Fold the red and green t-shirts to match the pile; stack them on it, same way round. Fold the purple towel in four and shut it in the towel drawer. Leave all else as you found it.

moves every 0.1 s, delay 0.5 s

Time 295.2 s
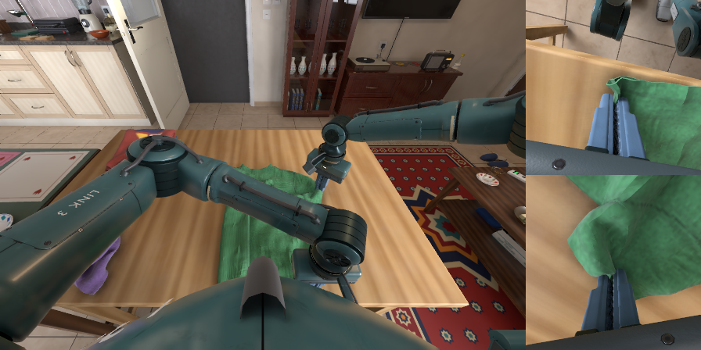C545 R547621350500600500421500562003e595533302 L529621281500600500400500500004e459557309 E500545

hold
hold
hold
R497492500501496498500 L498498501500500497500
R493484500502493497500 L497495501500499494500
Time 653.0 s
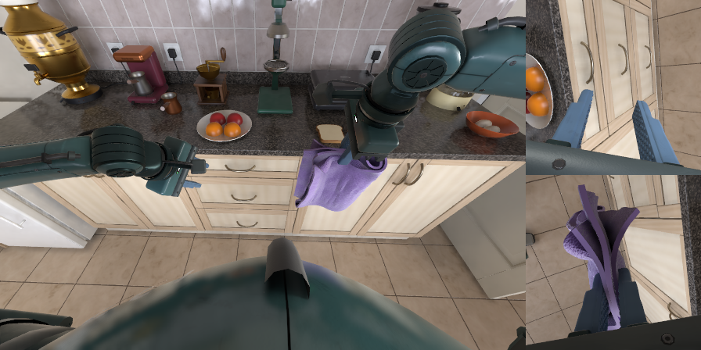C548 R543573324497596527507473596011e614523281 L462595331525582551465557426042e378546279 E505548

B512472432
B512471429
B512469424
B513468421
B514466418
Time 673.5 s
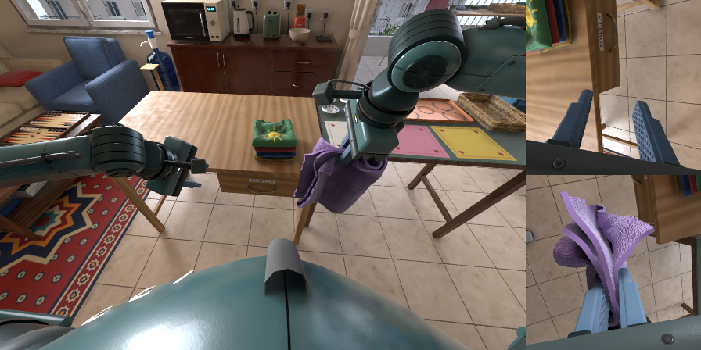C548 R543573324497596527507473596011e614523281 L462596331525582552465557426042e378546279 E505548

R500524500e500524500 L500524500e500524500
R500522500e500523500 L500523500e500523500
R500521500e500522500 L500521500e500522500
R500520500e500521500 L500521500e500522500
R500521500e500522500 L500522500e500522500
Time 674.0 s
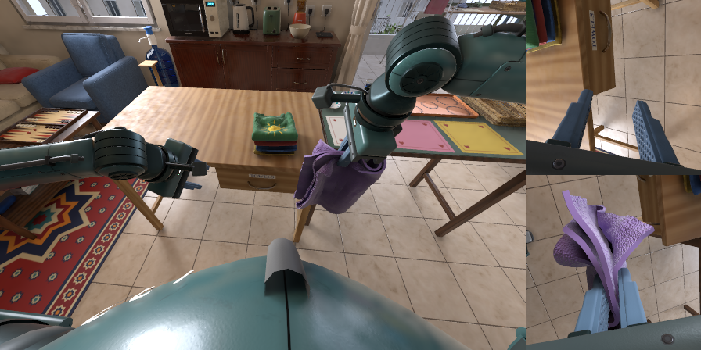C548 R543574324497596527507473596011e614524281 L462597331525582551465557426042e378547279 E505548

R500521500e500521500 L500521500e500521500
R500520500e500520500 L500519500e500520500
R500514500e500517500 L500514500e500518500
R500506500e499510499 L500507500e500511500
hold
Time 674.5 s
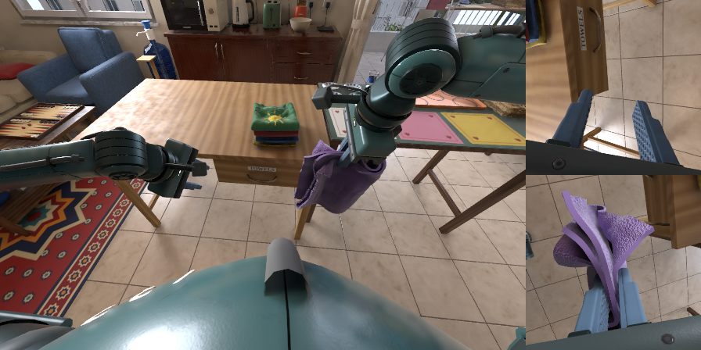C548 R543574324497596527507473596011e614523281 L462597331525582551465557426042e378546279 E505548

hold
R500500500
hold
hold
hold
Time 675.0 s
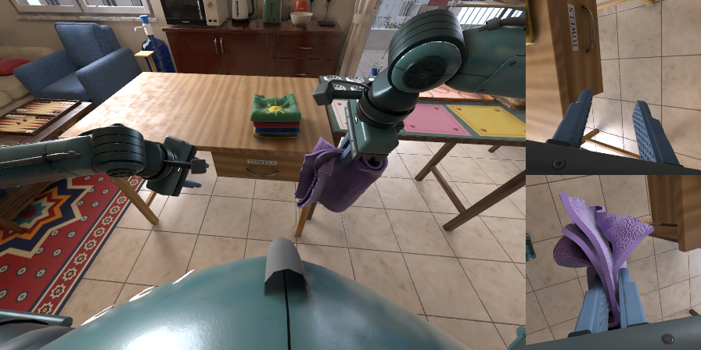C548 R543572324497596527507473596011e614523280 L462595331525582551465557426042e378546279 E505548

R500499500 L507511508502501499494
R500497500 L514522517504501498500
R500495500 L518528521505501497500
R500495500 L518527521505502497500
R500496500 L517526521506502497500
R500496500 L517526521506501497500
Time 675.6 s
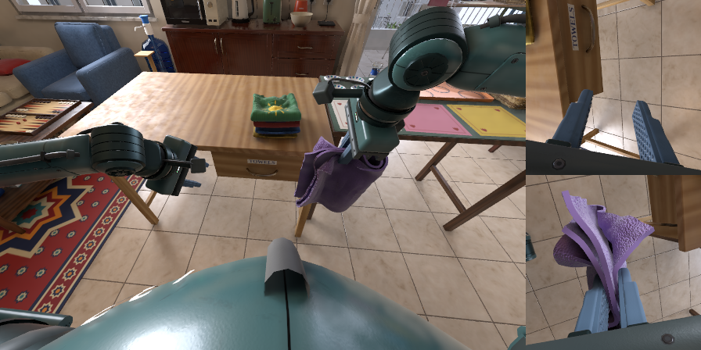C548 R543572324497596527507473596011e614523281 L463595332525582552465557426042e378547280 E505548

R500496500 L517526520505501497500
R500495500 L518527521505502497500
R500496500 L517526521505502498500
R500496500 L517526521505501497500
R500496500 L517526521506501497500
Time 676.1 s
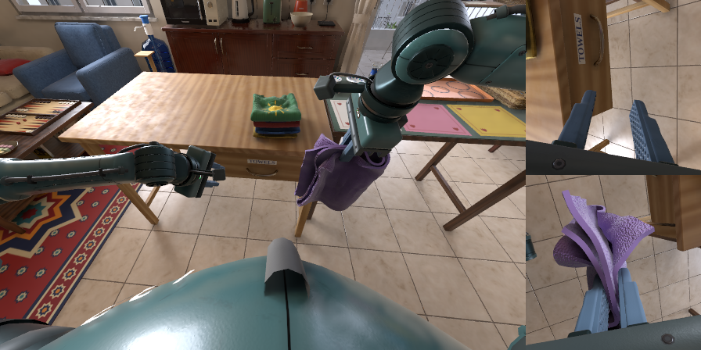C548 R543570324497596527507473596011e614522280 L472609343530575558466566433036e386556287 E505548

R500495500 L517526520506502497500
R500495500 L517526520505502497500
R500496500 L517526521505501497500
R500495500 L516525523506501497500
R500494500 L515525525506501497500
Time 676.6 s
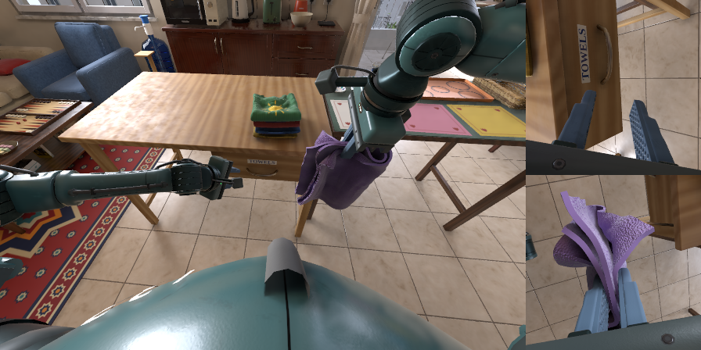C548 R543568324497596527507473596011e614521280 L481623354536568564467573440036e395567292 E505548

R500494500 L514525527506501496500
R500494500 L515525527506502496500
R500494500 L515524527507502496500
R500495500 L513523525506501497500
R500497500 L508516515503500498500
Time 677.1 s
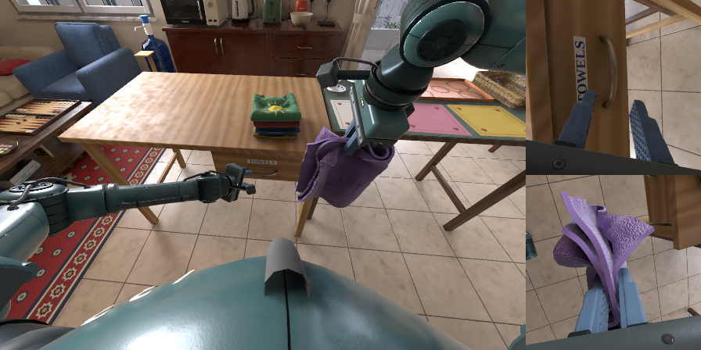C548 R543565324497596527507473596011e614520280 L490637365541559569470580449036e406579295 E505548

hold
L499499501501500500500
hold
hold
hold
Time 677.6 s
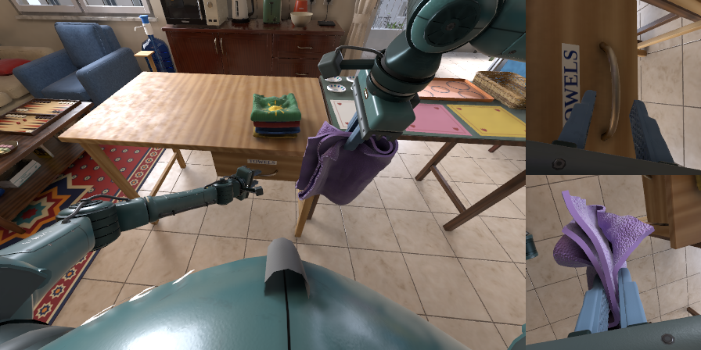C548 R543562324497596527507473596011e613519280 L498650378547549573474587458036e421591293 E505548

L500500500
hold
L501501502
L502502503
L503502504
L503502504
L503502505
